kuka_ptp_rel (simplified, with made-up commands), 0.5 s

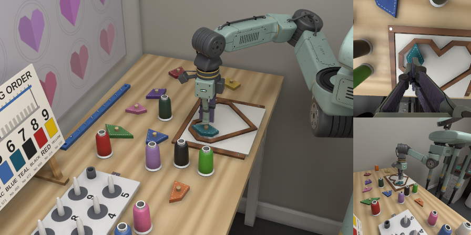R joints 59 101 -73 128 109 -96 -124, 579 44 75, 0 0 -100, 27 -96 0, 0. Torso joints 570. Base. Camera 41 964 829, 47 -67 -58, -83 -56 -2

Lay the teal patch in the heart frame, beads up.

PTP_REL {A1 -0.03, A2 -0.31, A3 -0.40, A4 0.33, A5 -0.47, A6 0.14, A7 0.12}
GRIP(25.0)
